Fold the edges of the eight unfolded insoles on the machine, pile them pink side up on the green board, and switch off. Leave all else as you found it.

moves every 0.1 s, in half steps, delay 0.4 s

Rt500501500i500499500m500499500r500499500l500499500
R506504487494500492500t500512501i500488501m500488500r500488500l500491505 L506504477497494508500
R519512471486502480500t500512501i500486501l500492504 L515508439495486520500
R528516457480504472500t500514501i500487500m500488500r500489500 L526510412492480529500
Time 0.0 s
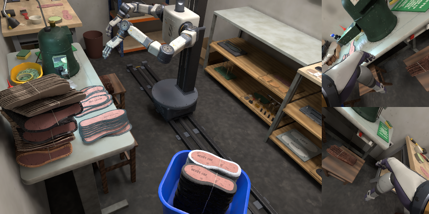C541 R419726741500600500412500452096t515488623i521606624m504606625r487607622l472604602e457700832 L432715633500600500588500548096t515512623i521394624m504394625r487393622l472396602e522692603

R530516451479504469500t500513500i500488500m500488500r500488500l501489503 L532506403489478532500
R530514451480504467500t500513500i500488500m500488500r500488500l500487502 L539502408485476531500
R530512455480504467500t500511500i500495500m500488500r500489500l500489501 L542496411483478530500e580508471
R530508455480506467500t500504500i500495500m500495500r500495500 L547490415481478529500
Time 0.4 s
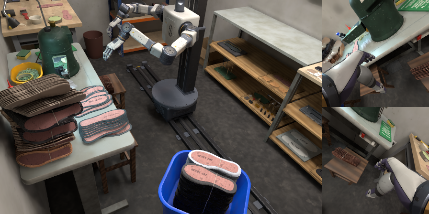C541 R421728738508599494412504453080t515499624i521593625m504595625r487596622l472596607e456701831 L433716626492600498584508553096t515512623i521394624m504394625r487393622l472396602e526693601

R530506455480506466500t500503500m500495500r500495500 L555482415479478529500
R528502455482506466500t500502500m500499500r500497500 L559476423478480526500
R528502457484508467500t501513498i500493499m500495499 L562472426476482526500
R527498459485508465500t500505500i500497500m500498500 L565466436472484524500
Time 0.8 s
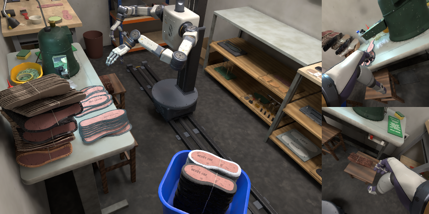C541 R429730726532592477413519454052t515514625i521581625m504580625r488581622l473580610e453707826 L442715604470594482569534564096t515512623i521394624m504394625r487393622l472396602e547697592

R527496459485508465500t500498500i500501500m500499500 L567460443471484524500
R525494460485510465500m500501501 L568452452469484521500e576486495
R524494462487510466500m500501500 L566450462469486521500
R522492461487510464500 L569444471467488520500
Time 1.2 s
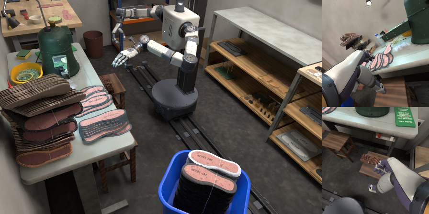C541 R435730718549581467417532455040t516521624i521575625m504577625r488578622l473580610e452711823 L452710590458584466554553565096t515512623i521394624m504394625r487393622l472396602e559698590

R520490460489510464500t500499500 L566442481466492518500
R518488462491512465500 L563436488464494517500
R517486464491512465500 L559436500462496517500
R514486465492512463500 L545452505471496511500
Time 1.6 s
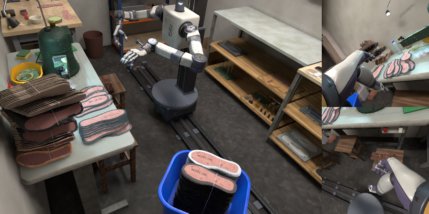C541 R441728710564563456423547456046t515517624i521578625m504577625r488578622l473580610e450715818 L465700580451567445538574556096t515512623i521394624m504394625r487393622l472396602e574696589

R512486466492512463500 L522476503485498505500
R510486465494512464500
R508486465494512464500
R507484467495512465500
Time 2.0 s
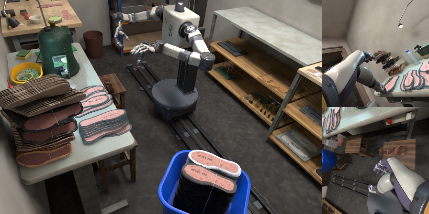C541 R445725702573543447434562458047t515516624i521578625m504577625r488578622l473580610e449720813 L478686578446545429527589537096t515512623i521394624m504394625r487393622l472396602e587694590

R505486468495514465500
R501486466495514465500
R500486468498514463500 L500500500
R498486470500514464500
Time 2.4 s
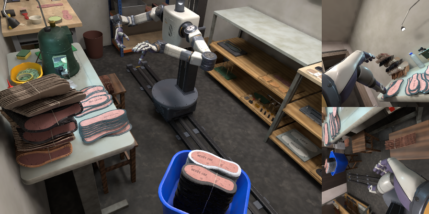C541 R447721694577518438450577460047t515516624i521578625m504577625r488578622l473580610e448725807 L479685578446542427525591534096t515512623i521394624m504394625r487393622l472396602e589693591

R496486469500514464500
R494488468500514464500
R492488470500514464500
R489490471500514464500
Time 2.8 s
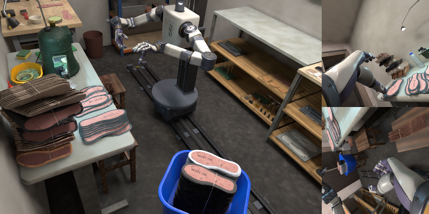C541 R447718688573501432464586463047t515516624i521578625m504577625r488578622l473580610e448727804 L479685578446542427525591534096t515512623i521394624m504394625r487393622l472396602e589693591

R487492470502514465500
R487494470502516465500
R485494471504516465500
R488496479503512473500
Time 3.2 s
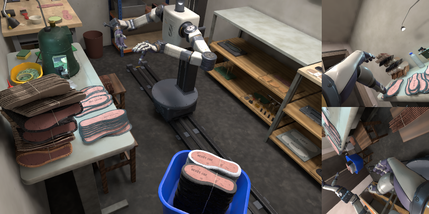C541 R445714681563481424486593465047t515516624i521578625m504577625r488578622l473580610e448731798 L479685578446542427525591534096t515512623i521394624m504394625r487393622l472396602e589693591

R493496489501506485500
hold
R500500500
hold
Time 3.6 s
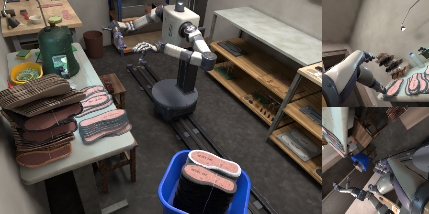C541 R442712675549470418504595468047t515516624i521578625m504577625r488578622l473580610e448732794 L479685578446542427525591534096t515512623i521394624m504394625r487393622l472396602e589693591

B500500499
B500500493
B500499482
B500498468
B500498456
B500497446
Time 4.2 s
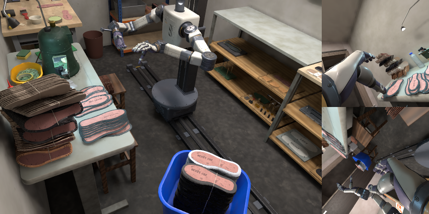C541 R441712675548469418506594467047t515516624i521578625m504577625r488578622l473580610e448733794 L479685578446542427525591534096t515512623i521394624m504394625r487393622l472396602e589693591

B500497437
B501496430
B501496425
B500496423
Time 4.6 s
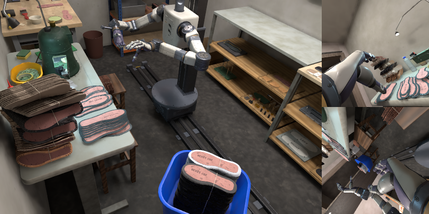C541 R436712688539469413502594467047t515516624i521578625m504577625r488578622l473580610e456733808 L463685588439542433529591531096t515512623i521394624m504394625r487393622l472396602e571693589

B501497421
B502497422
B501496426
B501497434
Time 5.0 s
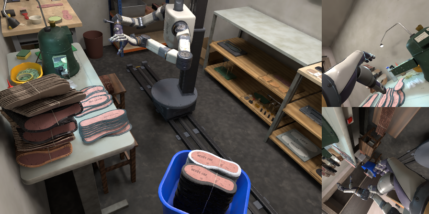C541 R428712715520469407495594467047t515516624i521578625m504577625r488578622l473580610e474733830 L434685612427542447535591525096t515512623i521394624m504394625r487393622l472396602e539693591

B502498441
B501498451
B501498462
B501499473
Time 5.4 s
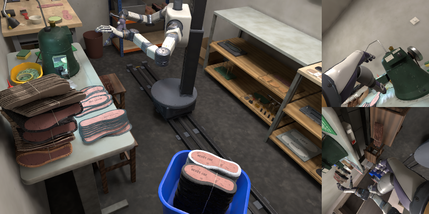C541 R426712743502469405489594469047t515516624i521578625m504577625r488578622l473580610e491733843 L412685640418543463539591517096t515512623i521394624m504394625r487393622l472396602e514693597

B500499487
hold
hold
hold
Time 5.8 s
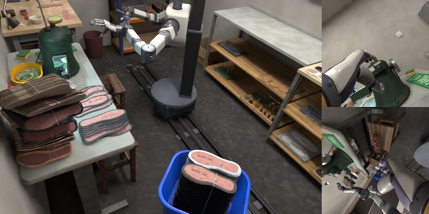C541 R429712765486469406484594471047t515516624i521578625m504577625r488578622l473580610e510733854 L398685666413542476541591511096t515512623i521394624m504394625r487393622l472396602e491693607

hold
hold
hold
hold
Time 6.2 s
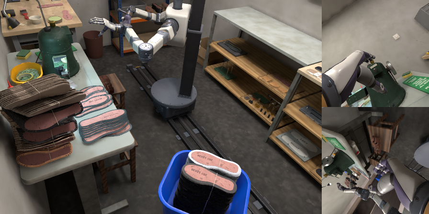C541 R430712766485469406483594471047t515516624i521578625m504577625r488578622l473580610e510733854 L398685668412542478541591510096t515512623i521394624m504394625r487393622l472396602e491693608

hold
R500504500 L500504500
R500512500e500512500 L500512500e500512500
R500522500e500522500 L500522500e500522500
R500530500e500532500 L500530500e500532500
R500534500e500536500 L500534500e500536500
R500544500e500542500 L500544500e500542500
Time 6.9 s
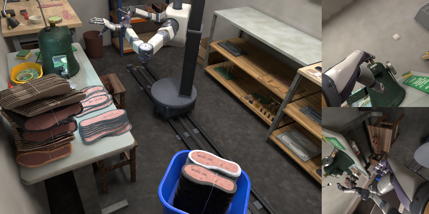C541 R430713766485469406483594471047t515516624i521578625m504577625r488578622l473580610e511733854 L398686668412542478541591510096t515512623i521394624m504394625r487393622l472396602e491694608

R500550500e502546501 L500550500e500546500
R500556500e503550499 L500554500e500548500
R500552500e503550499 L500552500e500548500
R500546500e500546500 L500546500e500546500
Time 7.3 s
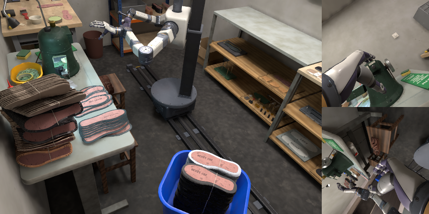C541 R430719766485469406483594471047t515516624i521578625m504577625r488578622l473580610e511738854 L398692668412542478541591510096t515512623i521394624m504394625r487393622l472396602e491699608

R500546500e500546500 L500546500e500546500
R500546500e500546500 L500546500e500546500
R500546500e500546500 L500546500e500546500
R500546500e500546500 L500548500e500546500
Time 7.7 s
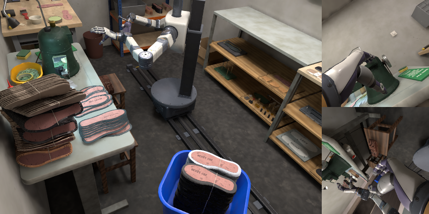C541 R430731766485469406483594471047t515516624i521578625m504577625r488578622l473580610e511750854 L398703668412542478541591510096t515512623i521394624m504394625r487393622l472396602e491710608

R500544500e500544500 L500544500e500546500
R500542500e500542500 L500542500e500544500
R500540500e500540500 L500540500e500542500
R500540500e500540500 L500542500e500540500
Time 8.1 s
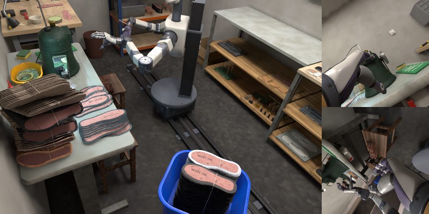C541 R430739766485469406483594471047t515516624i521578625m504577625r488578622l473580610e511757854 L398711668412542478541591510096t515512623i521394624m504394625r487393622l472396602e491717608

R500542500e500542500 L500542500e500540500
R500542500e500542500 L500542500e500542500
R500542500e500542500 L500542500e500542500
R500542500e500542500 L500542500e500542500
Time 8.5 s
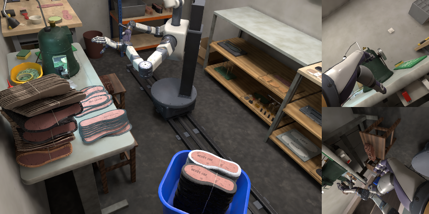C541 R430748766485469406483594471047t515516624i521578625m504577625r488578622l473580610e511766854 L398720668412542478541591510096t515512623i521394624m504394625r487393622l472396602e491726608

R500542500e500542500 L500540500e500542500
R500542500e500542500 L500540500e500542500
R500540500e498542499 L500542500e500542500
R500544500e500544500 L500544500e500542500
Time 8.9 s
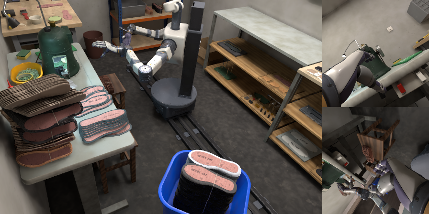C541 R430757766485469406483594471047t515516624i521578625m504577625r488578622l473580610e511777854 L398730668412542478541591510096t515512623i521394624m504394625r487393622l472396602e491737608

R500542500e499542502 L500542500e500544500
R500544500e499544502 L500542500e500544500
R500546500e500546500 L500548500e500548500
R500548500e501546498 L500548500e500546500
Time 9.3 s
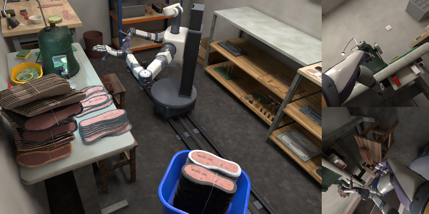C541 R430764766485469406483594471047t515516624i521578625m504577625r488578622l473580610e511783854 L398737668412542478541591510096t515512623i521394624m504394625r487393622l472396602e491743608

R500542500e500542500 L500542500e500542500
R500540500e498542499 L500540500e500540500
R500540500e498542499 L500542500e500542500
R500544500e500544500 L500544500e500544500
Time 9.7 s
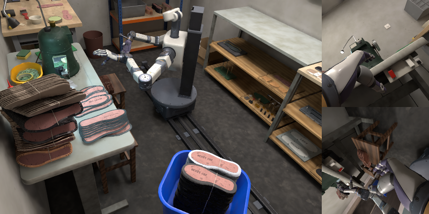C541 R430774766485469406483594471047t515516624i521578625m504577625r488578622l473580610e511792854 L398746668412542478541591510096t515512623i521394624m504394625r487393622l472396602e491752608

R500544500e500544500 L500542500e500544500
R500544500e500544500 L500542500e500544500
R500540500e497542501 L500542500e500544500
R500534500e496540501 L500536500e498544499
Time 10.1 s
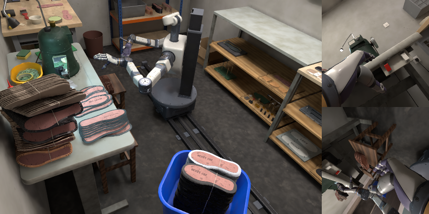C541 R430783766485469406483594471047t515516624i521578625m504577625r488578622l473580610e511803854 L398756668412542478541591510096t515512623i521394624m504394625r487393622l472396602e491763608

R500526500e496532501 L500526500e498534499
R500518500e498522499 L500518500e500522500
R500510500 L500510500
hold
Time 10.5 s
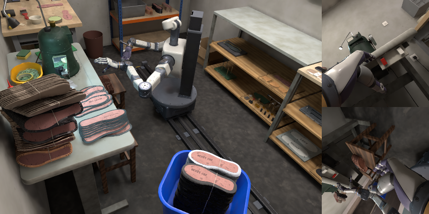C541 R430791766485469406483594471047t515516624i521578625m504577625r488578622l473580610e511811854 L398764668412542478541591510096t515512623i521394624m504394625r487393622l472396602e491771608

hold
hold
hold
hold
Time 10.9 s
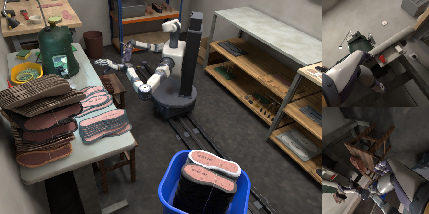C541 R430793766485469406483594471047t515516624i521578625m504577625r488578622l473580610e510814854 L398766668412542478541591510096t515512623i521394624m504394625r487393622l472396602e491774608

Lt509495502i500496498m500499500
Lt540471500i501488494m500489498r500496499l500499499
Lt558440485i504472483m500473493r498485494l497496497
Lt547417465i505465474m500466486r497477489l493488491
Lt505414453i505472476m500473485r496474484l490483485
Lt481441465i502487487m500485489l491485485
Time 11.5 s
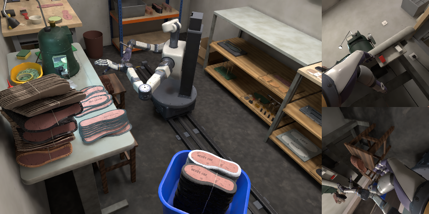C541 R430793766485469406483594471047t515516624i521578625m504577625r488578622l473580610e510814854 L398766668412542478541591510096t530504625i521392623m504391625r487392621l472396602e491774608

Lt483475485i501495494m501491492l494490489
Lt489493498i501500500m501498498l497496494
Lt495504508i502505504m500534518r500514510l499500500
Lt489511514i503515513m500589508r503561516l504532518
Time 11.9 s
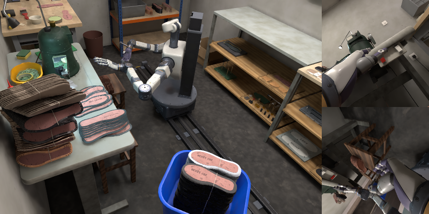C541 R430793766485469406483594471047t515516624i521578625m504577625r488578622l473580610e510814854 L398766668412542478541591510034t569405579i526360601m504354609r483363606l463382592e491774608

Lt483518515i502524516m501602464r506596485l513573507
Lt479517510m501565442r506579445l517579471
Lt484509504i500511506m501520456l509549452
Lt492504501i500506503r501505471l506512465
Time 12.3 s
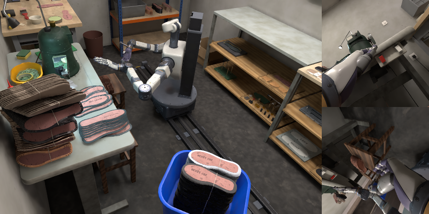C541 R430793766485469406483594471047t515516624i521578625m504577625r488578622l473580610e510814854 L398766668412542478541591510018t557401581i527365606m504373620r483371611l461380588e491774608

Lt498503501m500500493l503499486
Lt500503501r500499495l501498495
L488502498
L474504495t500501500i500501500r500500498
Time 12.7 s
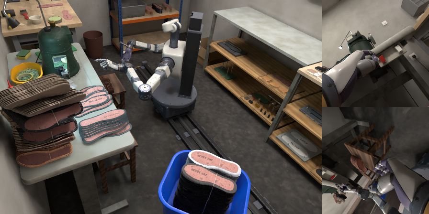C541 R430793766485469406483594471047t515516624i521578625m504577625r488578622l473580610e510814854 L398766668412542478541591510000t534419594i529386620m505460569r490463565l477465563e491774608

L464508494t499501500r500500499
L460508493
L460508493
L462506493
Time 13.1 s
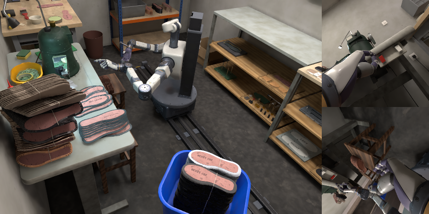C541 R430793766485469406483594471047t515516624i521578625m504577625r488578622l473580610e510814854 L395766667412542478541591510000t534422595i529390622m505460564r490463559l478462555e490775608

L473504493
hold
L498500499
hold
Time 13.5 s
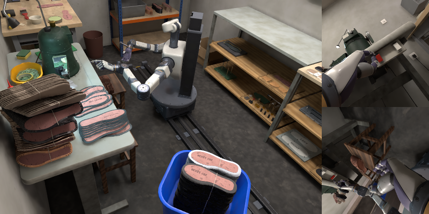C541 R430793766485469406483594471047t515516624i521578625m504577625r488578622l473580610e510814854 L387768666412542478541591510000t533422595i529390622m505460564r490463559l478462555e487776610

hold
L498500499
L494500498
L491500495
L489500494
L489500494
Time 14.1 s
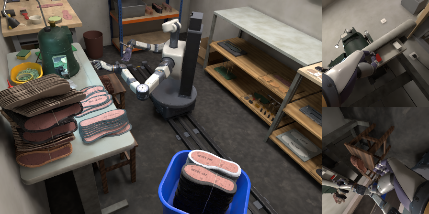C541 R430793766485469406483594471047t515516624i521578625m504577625r488578622l473580610e510814854 L386768666412542478541591510000t533422595i529390622m505460564r490463559l478462555e487776610

L489500494
L489500494
L489502494500502500500
L488502492
